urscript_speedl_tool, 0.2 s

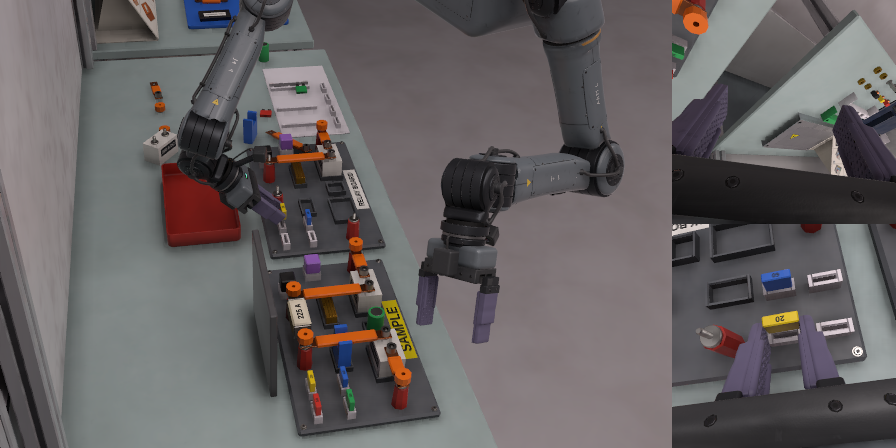R -77 1033 1359, 69 71 15, 21 0 -98, 28. L 209 861 872, -7 86 -51, 67 -34 -66, 94. Base. Camera 1098, 3 61 79, 100 -5 0

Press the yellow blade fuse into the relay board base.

speedl(in_tool([-0.022, -0.008, 0.013, 0.00, 0.00, 0.00]), a=5) # right
rq_move(255) # right
speedl(in_tool([0.000, 0.000, 0.000, 0.00, 0.00, 0.00]), a=5) # left
rq_move(0) # left
set_base([0.000, 0.000, 0.00])
